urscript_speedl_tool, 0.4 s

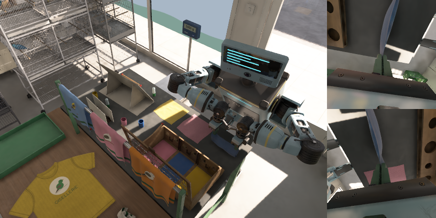R 327 1149 916, 0 100 0, -72 0 -70, 3. L 437 1149 802, 0 100 -1, 71 0 70, 2. Base. Camera 1242, 0 72 70, 100 0 0

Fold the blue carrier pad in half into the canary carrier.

speedl(in_tool([0.000, 0.052, 0.040, 0.00, 0.00, 0.00]), a=5) # right
rq_move(241) # right
speedl(in_tool([0.002, -0.052, 0.042, 0.00, 0.00, 0.00]), a=5) # left
rq_move(255) # left
set_base([0.000, 0.000, 0.000])
